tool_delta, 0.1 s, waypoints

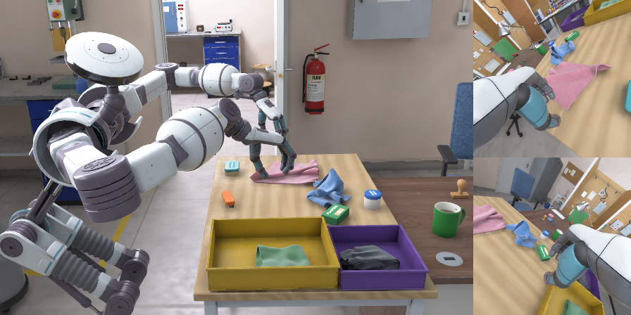R 97 562 1304, 20 98 5, 95 -21 23, 42, tips 21 27 153, 30 89 155, 6 89 154. L 127 651 1855, 3 100 -2, -73 4 68, 42, tips 21 -27 153, 30 -89 154, 6 -90 154. Base. Camera 757, -1 37 93, 100 3 0

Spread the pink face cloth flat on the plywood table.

R500500500500500500499t500500500i500500500m500500500 L505492507500500501501t500500500i500499500m500499500 B500500500
